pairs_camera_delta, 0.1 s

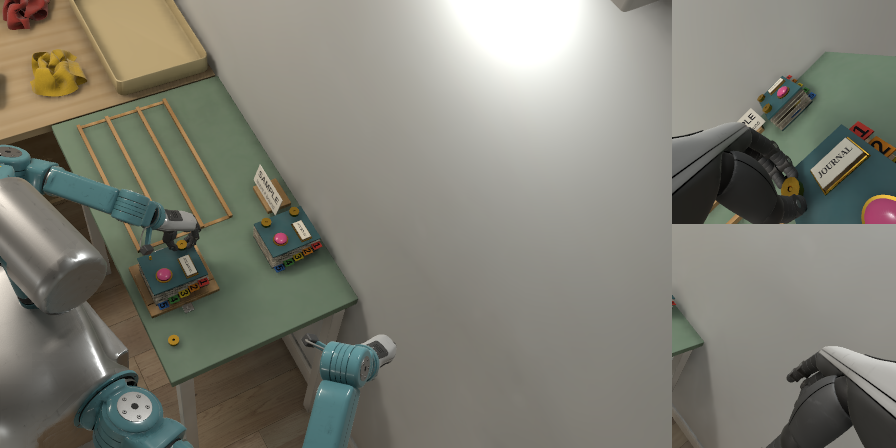R 62 275 1442, -12 55 82, 76 -48 43, 72, tips 15 -12 123, 16 106 124, 6 44 74. L -373 48 1836, -13 55 82, -87 34 -37, 17, tips 16 -29 124, 24 -61 125, 6 -62 125. Base. Camera 1665, 12 -56 -82

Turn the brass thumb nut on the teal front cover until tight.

R: position x=+0 y=+0 z=+0 grip=-1 thumb thumb_x=+0 thumb_y=+0 thumb_z=+0 index index_x=+0 index_y=+0 index_z=+0 middle middle_x=+0 middle_y=+0 middle_z=+0 | L: position x=-1 y=+1 z=+1 rotation rx=-3.7 ry=+14.5 rz=+21.3 grip=-15 thumb thumb_x=-1 thumb_y=-14 thumb_z=-4 index index_x=-1 index_y=+6 index_z=-2 middle middle_x=+0 middle_y=+5 middle_z=-2 | base forward=+0 left=+0 turn_left=+0.0
